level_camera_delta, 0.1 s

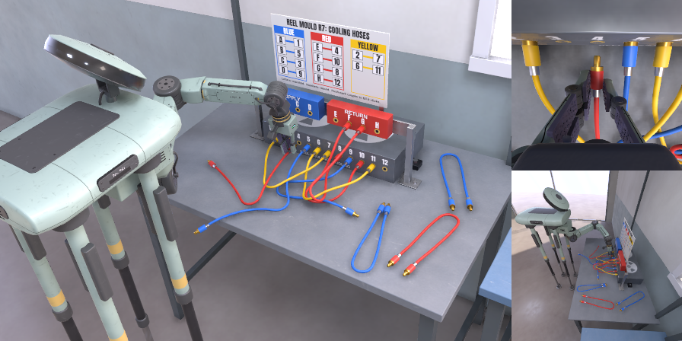R -4 1146 1639, 12 98 16, 81 0 -59, 16. Base. Camera 1210, -7 60 80, 99 11 0

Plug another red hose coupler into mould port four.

R506500509500499501484 B500500500
